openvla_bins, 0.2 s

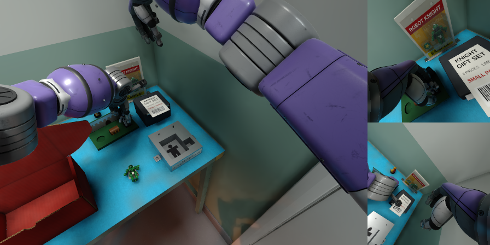R -83 -231 494, 32 63 71, -55 -48 68, 43, tips 15 18 125, 24 76 126, 7 75 126, -10 40 66. L -231 -18 705, 9 76 64, 64 44 -62, 36, tips 15 -22 124, 24 -71 126, 6 -75 125, -10 -40 66. Base. Head -8 47. Camera 556, 0 -68 -73

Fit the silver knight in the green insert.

128 128 128 128 128 128 114 128 128 128 128 128 128 128 128 128 128 128 128 126 116 117 128 128 128 91 128 128 128 128 127 127 128 129 128 128 128 128 128 128 128 128 128
